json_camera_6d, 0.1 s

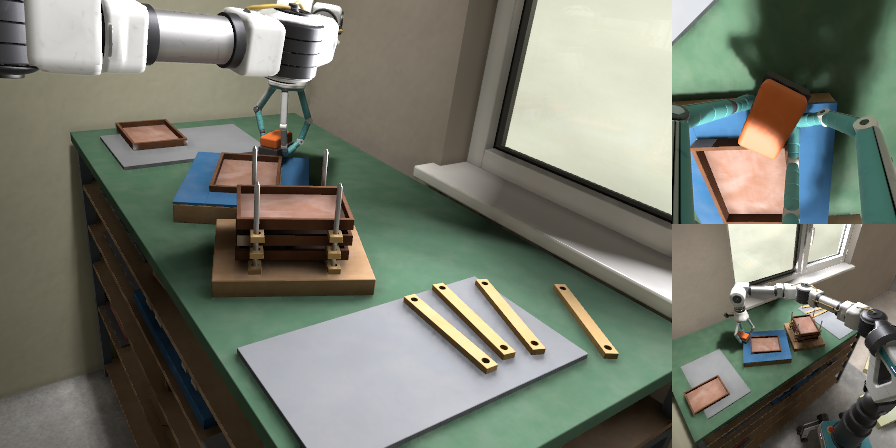R -125 -164 1289, -13 91 40, 85 31 -43, 36, tips 0 -42 199, 6 14 194, -2 15 193. Base. Camera 1290, 8 -89 -44
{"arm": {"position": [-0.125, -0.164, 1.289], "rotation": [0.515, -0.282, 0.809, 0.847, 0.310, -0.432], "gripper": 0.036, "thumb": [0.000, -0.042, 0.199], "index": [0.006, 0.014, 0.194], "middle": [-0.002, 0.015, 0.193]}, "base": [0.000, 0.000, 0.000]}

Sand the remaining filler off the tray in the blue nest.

{"arm": {"position": [-0.116, -0.168, 1.296], "rotation": [0.516, -0.278, 0.811, 0.847, 0.309, -0.433], "gripper": 0.021, "thumb": [0.000, -0.009, 0.191], "index": [-0.010, -0.004, 0.185], "middle": [0.007, -0.006, 0.186]}, "base": [0.000, 0.000, -0.001]}
